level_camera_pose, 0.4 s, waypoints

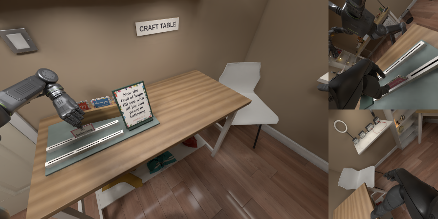R 395 184 228, -6 47 88, 89 42 -16, 96, tips 15 -12 123, 21 106 124, 4 106 125, -13 107 122, -28 104 102. L -391 438 391, 26 96 4, -58 13 80, 10, tips 15 -29 124, 15 -65 126, 6 -43 74, -10 -40 66, -21 -39 60. Base. Camera 536, -1 67 74, 100 2 0
R599546307494547588589542484096t500500500i500500500m500500500r500500500l500500500 L402609348526596504442513580010t500500500i500500500m500500500r500500500l500500500 B500500500

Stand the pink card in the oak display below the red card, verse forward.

L402614348526596503442513580000t500493500i501512500
